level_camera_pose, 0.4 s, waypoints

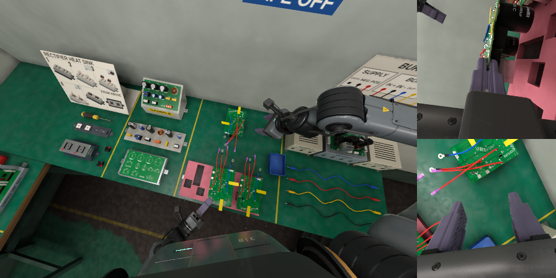R 228 532 238, -16 91 37, 56 -23 80, 56. L 4 707 -71, 69 -1 73, 4 100 -2, 2. Base. Camera 815, 0 95 31, 100 0 0
R557633309484591537556477580056 L501677232569499573504600498002 B500500500

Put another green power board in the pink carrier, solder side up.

L502683232569498572501600502000
